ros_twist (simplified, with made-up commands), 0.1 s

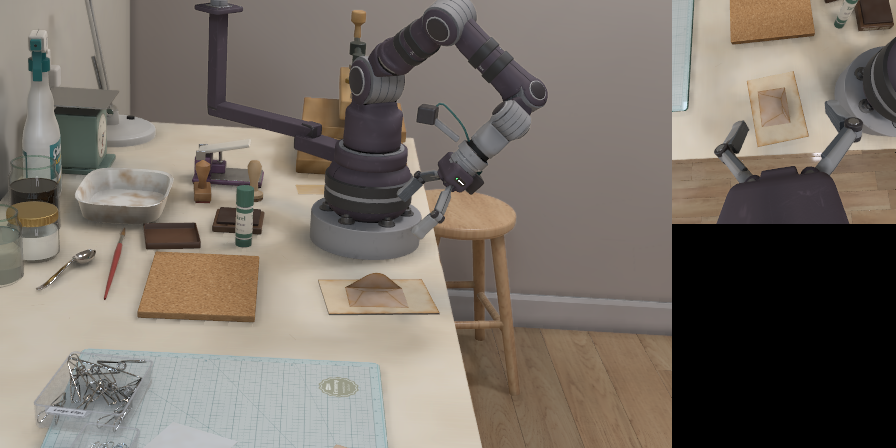R 117 163 874, 42 -50 -76, -64 -76 14, 92. Camera 1265 1002 1402, -72 -60 -36, -66 75 6

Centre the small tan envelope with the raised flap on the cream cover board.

finished: true
